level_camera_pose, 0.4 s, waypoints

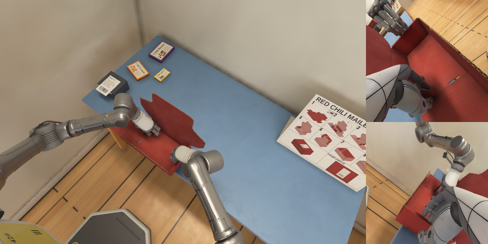R 22 932 269, -1 100 3, -81 -2 58, 28, tips 15 28 134, 25 75 136, 6 70 133, -11 74 131. L -157 1003 462, -7 96 26, -85 -20 50, 15, tips 19 -52 130, 26 -67 136, 8 -99 133, -11 -102 131. Base. Camera 1828, 3 89 45, 100 -3 0
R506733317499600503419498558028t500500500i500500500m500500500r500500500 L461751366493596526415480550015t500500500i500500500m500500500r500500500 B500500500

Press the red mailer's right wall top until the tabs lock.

R507732317500600500419500559058t498488500i500512500m499533506r500512500 L460752366492596525416480550016t500501500i500499500m500499500r500499500
